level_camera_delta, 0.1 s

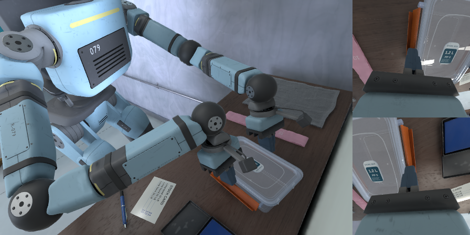R 85 443 336, 24 95 -21, -77 5 -64, 0. L 217 443 435, 13 95 -29, -84 -6 -54, 0. Camera 514, -6 58 81, 99 10 0

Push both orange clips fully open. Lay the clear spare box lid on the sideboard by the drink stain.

R499499501497499495501 L497498498495501498501
